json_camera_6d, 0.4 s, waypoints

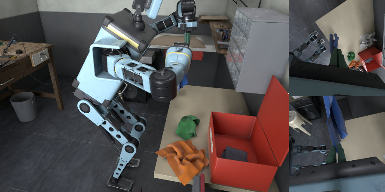R 198 -145 1199, 12 35 93, 98 9 -16, 8. L 258 -317 1269, 6 95 31, 57 22 -79, 2. Base. Camera 672, 0 -87 -49
{"right": {"position": [0.198, -0.145, 1.199], "rotation": [0.144, -0.931, 0.334, 0.982, 0.093, -0.165], "gripper": 0.008}, "left": {"position": [0.258, -0.317, 1.269], "rotation": [0.817, -0.223, 0.531, 0.573, 0.220, -0.789], "gripper": 0.002}, "base": [0.000, 0.000, 0.000]}

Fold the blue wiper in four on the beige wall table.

{"right": {"position": [0.186, -0.154, 1.176], "rotation": [0.190, -0.834, 0.518, 0.979, 0.124, -0.159], "gripper": 0.000}, "left": {"position": [0.244, -0.304, 1.287], "rotation": [0.639, -0.279, 0.717, 0.769, 0.229, -0.597], "gripper": 0.000}, "base": [0.000, 0.000, 0.000]}
